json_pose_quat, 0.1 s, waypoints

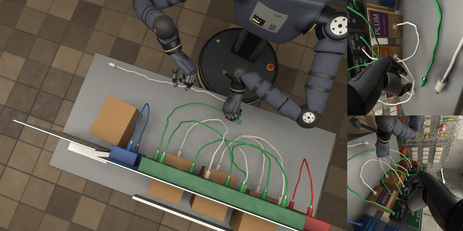R 513 -157 350, 71 13 -69, -19 98 0, 14, tips 16 26 124, 15 67 125, 7 43 74, -10 40 66, -22 39 59. L 453 94 77, 21 65 -73, -95 31 0, 12, tips 15 -28 124, 15 -66 125, 6 -43 74, -10 -40 66, -22 -39 59. Base. Camera 759 -31 1345, -13 -10 -99, -49 87 -2
{"right": {"position": [0.513, -0.157, 0.350], "rotation": [0.391, -0.086, 0.916, 0.037], "gripper": 0.014, "thumb": [0.016, 0.026, 0.124], "index": [0.015, 0.067, 0.125], "middle": [0.007, 0.043, 0.074], "ring": [-0.010, 0.040, 0.066], "little": [-0.022, 0.039, 0.059]}, "left": {"position": [0.453, 0.094, 0.077], "rotation": [0.295, -0.545, 0.754, 0.216], "gripper": 0.012, "thumb": [0.015, -0.028, 0.124], "index": [0.015, -0.066, 0.125], "middle": [0.006, -0.043, 0.074], "ring": [-0.010, -0.040, 0.066], "little": [-0.022, -0.039, 0.059]}, "base": [0.000, 0.000, 0.000]}

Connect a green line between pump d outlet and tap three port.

{"right": {"thumb": [0.017, 0.026, 0.124], "index": [0.016, 0.068, 0.125], "middle": [0.007, 0.044, 0.074], "ring": [-0.010, 0.041, 0.066], "little": [-0.021, 0.039, 0.059]}, "left": {"position": [0.460, 0.123, 0.072], "rotation": [0.325, -0.554, 0.727, 0.244], "gripper": 0.014, "thumb": [0.015, -0.026, 0.125], "index": [0.015, -0.067, 0.126], "middle": [0.007, -0.043, 0.073], "ring": [-0.010, -0.040, 0.067], "little": [-0.021, -0.039, 0.059]}, "base": [-0.001, 0.000, 0.000]}
